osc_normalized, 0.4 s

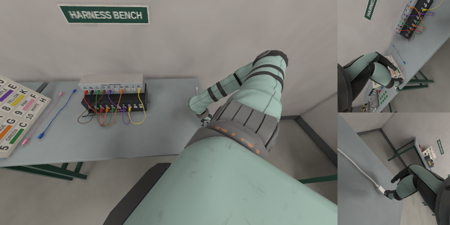R 104 -476 49, -11 13 -99, -77 -63 0, 15, tips 13 20 104, 13 59 105, 6 37 62. L 499 325 352, 17 18 -97, -72 70 0, 15, tips 13 -20 104, 13 -59 105, 5 -36 62. Base. Head -49 51. Camera 56 -58 632, 39 -47 -79, -75 -66 2

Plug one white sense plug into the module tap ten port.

[0.000, -0.001, -0.013, 0.000, 0.000, 0.000, 0.61, 0.000, 0.000, 0.000, 0.000, 0.000, 0.000, 0.000, 0.000, 0.000, 0.000, 0.000, 0.000, 0.000, 0.000, 0.000, 0.62, 0.000, 0.000, 0.000, 0.000, 0.000, 0.000, 0.000, 0.000, 0.000, 0.000, 0.000, 0.000, 0.000, 0.000]
